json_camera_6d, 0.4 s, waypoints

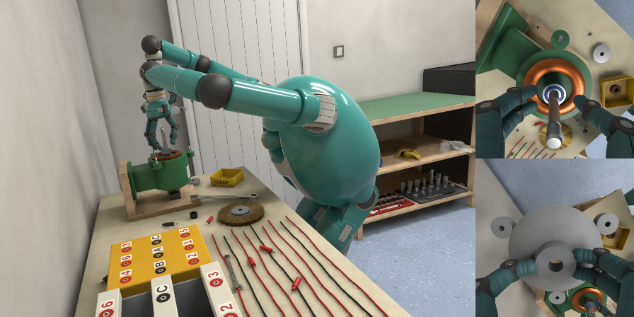R -301 -207 1380, 12 95 30, 97 -4 -24, 38, tips 0 -28 130, 12 28 131, -12 27 131. L -247 -52 1172, 12 95 30, 63 -30 71, 47, tips 0 33 146, 12 -30 147, -12 -30 146. Base. Camera 1282, -12 -95 -29
{"right": {"position": [-0.301, -0.207, 1.380], "rotation": [0.219, -0.323, 0.921, 0.969, -0.040, -0.244], "gripper": 0.038, "thumb": [0.000, -0.028, 0.130], "index": [0.012, 0.028, 0.131], "middle": [-0.012, 0.027, 0.131]}, "left": {"position": [-0.247, -0.052, 1.172], "rotation": [-0.766, -0.106, 0.634, 0.633, -0.302, 0.713], "gripper": 0.047, "thumb": [0.000, 0.033, 0.146], "index": [0.012, -0.030, 0.147], "middle": [-0.012, -0.030, 0.146]}, "base": [0.000, 0.000, 0.000]}

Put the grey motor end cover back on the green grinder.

{"right": {"position": [-0.301, -0.208, 1.380], "rotation": [0.219, -0.323, 0.921, 0.969, -0.040, -0.244], "gripper": 0.024, "thumb": [0.000, -0.011, 0.122], "index": [0.012, 0.012, 0.125], "middle": [-0.012, 0.013, 0.125]}, "left": {"position": [-0.246, -0.046, 1.174], "rotation": [-0.766, -0.105, 0.634, 0.632, -0.302, 0.714], "gripper": 0.044, "thumb": [0.000, 0.031, 0.145], "index": [0.012, -0.030, 0.147], "middle": [-0.012, -0.030, 0.146]}, "base": [0.000, 0.000, 0.000]}
